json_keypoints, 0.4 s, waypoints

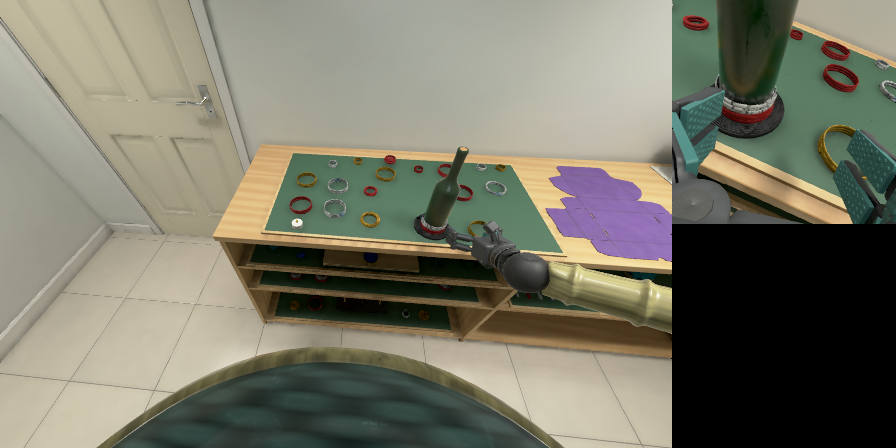R 665 -347 89, 87 16 -46, 18 -98 0, 104. Base. Camera 128 6 688, 67 6 -74, 8 -100 0
{"arm": {"points": [560.3, -365.9, 144.1, 654.0, -285.7, 88.9, 676.1, -408.1, 88.5]}, "base": [0.0, 0.0, 0.000]}

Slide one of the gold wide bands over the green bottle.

{"arm": {"points": [628.8, -421.4, 136.2, 744.2, -378.0, 80.9, 722.9, -500.5, 80.1]}, "base": [-0.2, 0.0, -0.001]}
